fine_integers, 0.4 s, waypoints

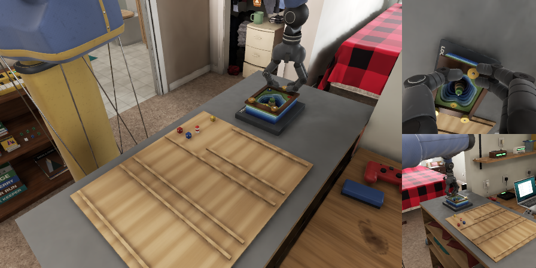R 849 196 941, 0 1 -100, 100 3 0, 24, tips 0 -24 158, 15 23 160, -15 23 160. Camera 953 -728 1438, -35 69 -63, 91 42 -4
84876,19628,94125,-21814,-22524,-128,2429,0,-2382,15827,1517,2304,16033,-1517,2290,16044

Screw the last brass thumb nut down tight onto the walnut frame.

85425,19736,93745,-17857,-25828,-129,2389,0,-2404,15899,1517,2296,16011,-1517,2181,15973
